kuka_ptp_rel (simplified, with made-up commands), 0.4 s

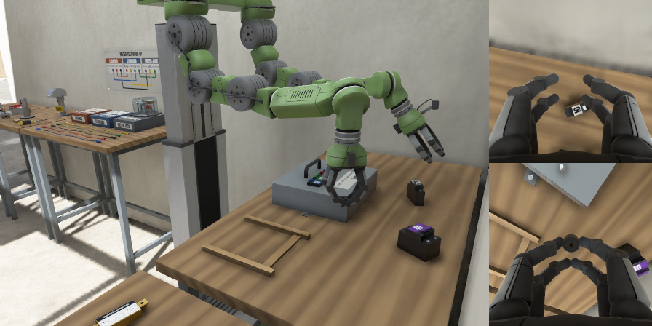R joints 6 23 51 23 41 -121 1, 628 -258 104, 0 0 -100, 83 56 0, 20, tips 19 -16 147, 18 20 147, -18 7 143, -18 -7 143. L joints -14 26 42 32 6 -77 138, 770 92 151, 61 11 -79, 18 -98 0, 36, tips 19 26 147, 18 -26 147, -18 -27 146, -18 26 147. Torso joints 809. Base. Camera 908 -1057 485, -56 76 -32, 81 58 -4

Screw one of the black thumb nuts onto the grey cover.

R: PTP_REL {A1 -1.42, A2 -3.56, A3 3.09, A4 4.24, A5 3.80, A6 -6.36, A7 -23.82}
R: GRIP(4.9)
L: PTP_REL {A1 0.00, A2 0.10, A3 -0.09, A4 -0.06, A5 -0.02, A6 0.05, A7 -0.01}
L: GRIP(36.3)
